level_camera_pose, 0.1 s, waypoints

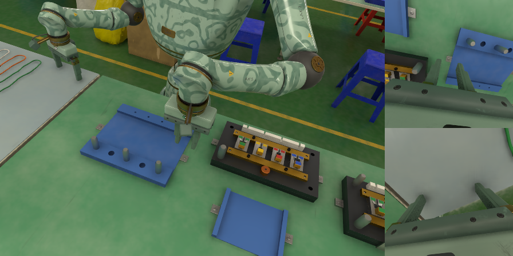R -411 631 851, 0 100 0, -80 0 60, 110. L 39 512 435, 0 100 1, -93 -1 36, 34. Base. Camera 644, 8 73 68, 99 -11 0
R397658463500600500420500560110 L510628359500600501407499536034 B500500500

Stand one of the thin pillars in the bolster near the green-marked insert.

L498630356500600500406500535034
